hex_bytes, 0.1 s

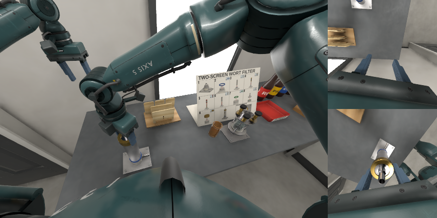R -132 336 203, 0 100 1, 84 0 -54, 58. L -335 221 408, 0 100 0, -100 0 -8, 60. Base. Head 3 45. Camera 550, 0 70 71, 100 0 0

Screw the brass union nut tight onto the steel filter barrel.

8008008007F68028038D8800800800800800800749800800800800800
